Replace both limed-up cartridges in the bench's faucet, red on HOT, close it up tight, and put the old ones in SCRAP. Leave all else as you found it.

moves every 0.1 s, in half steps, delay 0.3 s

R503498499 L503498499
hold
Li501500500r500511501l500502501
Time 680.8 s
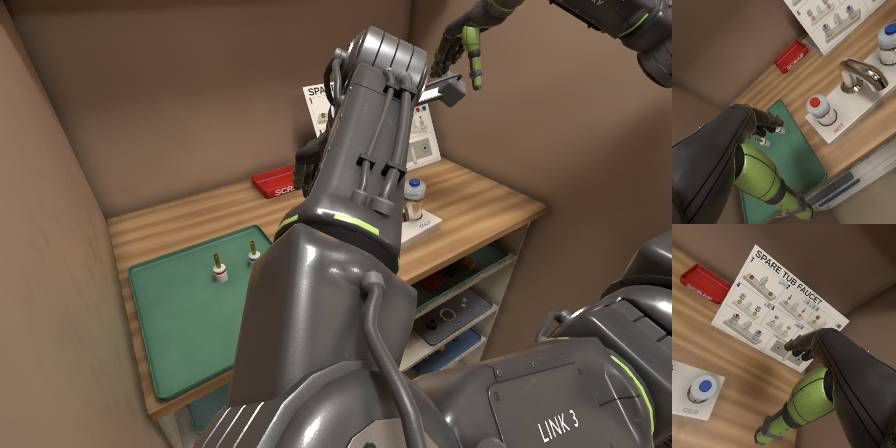C535 R559540438500600500453500588096t515488623i521606624m504606625r487607622l472604602e640525409 L501565358500600501546501411096t515512623i521394624m504394625r487393622l472396602e500539263

Li502500500m501500500r500542494l502524507
Lm502500500r502564467l506554496
Li502500500r503553448l507562468
Lr502525452l504540454
Ll502513464
hold
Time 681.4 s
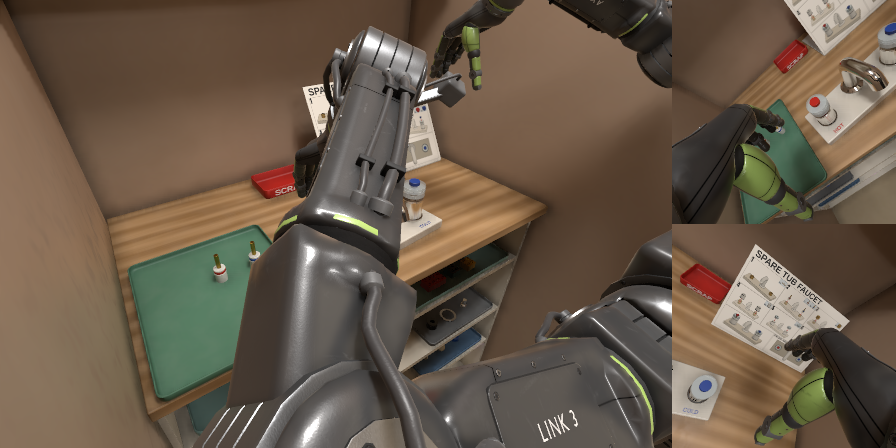C535 R559540438500600500453500588096t515488623i521606624m504606625r487607622l472604602e640525409 L501565358500600500546500411096t515512623i523395624m505394625r488435615l474421609e500539263

Lr500500498
Lr500500499l501500498
Ri501500500r500489501l500498501
Ri502500500m501500500r500458494l502476507 Ll500500498
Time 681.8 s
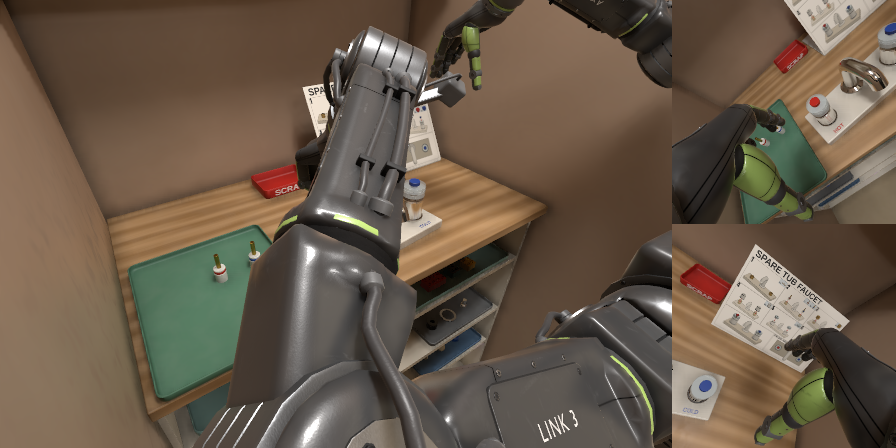C535 R559540438500600500453500588096t515488623i521606624m504606625r487607622l472604602e640525409 L501565358500600500546500411096t515512623i524395624m506394625r490460567l478461564e500539263

Rm502500500r502436467l506446496 Ll500500498
Rm502500500r503447447l507438468
Ri501500500r502475452l504460454 Ll500500498
hold
Rl501500485
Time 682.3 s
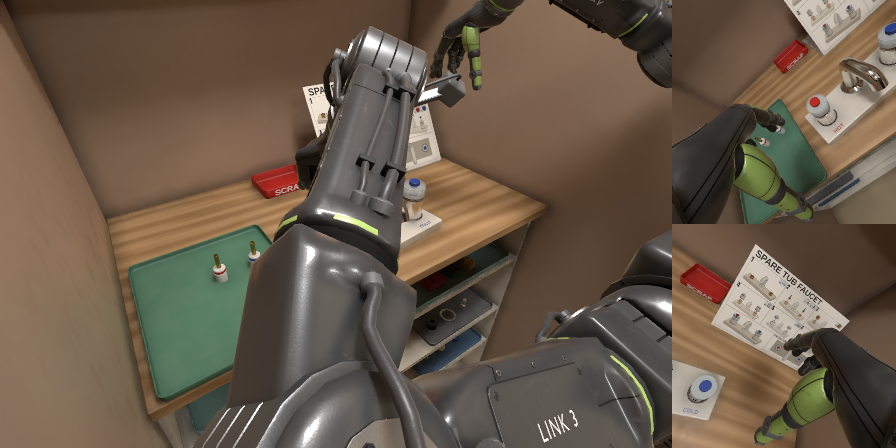C535 R559540438500600500453500588096t515488623i523605624m505606625r488565615l474579609e640525409 L501565358500600500546500411096t515512623i524395624m506394625r490460566l479461561e500539263

Rr500500498l501500497
Rl501500498 B501497506
B504489521
Rr500500499l500500498 B508480536
